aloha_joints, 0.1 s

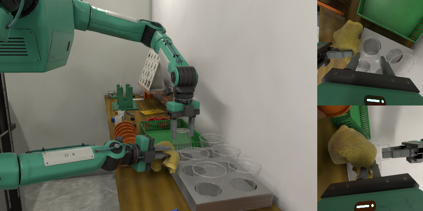R joints -17 8 -31 101 -57 -5 145, 464 -4 90, 87 46 -17, 15 8 99, 12. L joints 79 20 -110 95 76 -67 10, 527 34 136, 0 -1 -100, 94 35 -1, 60. Torso joints 818. Base. Camera 347 -817 452, 11 97 -23, 99 -11 0
[1.371, 0.342, -1.928, 1.650, 1.333, -1.163, 0.174, 0.54, -0.296, 0.132, -0.537, 1.769, -0.993, -0.082, 2.527, 0.11, 0.818, 0.000, 0.000, 0.000]

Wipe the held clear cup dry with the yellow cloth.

[1.399, 0.329, -1.966, 1.647, 1.357, -1.138, -0.284, 0.51, -0.321, 0.113, -0.509, 1.767, -0.958, -0.052, 2.474, 0.07, 0.817, 0.000, 0.000, 0.000]
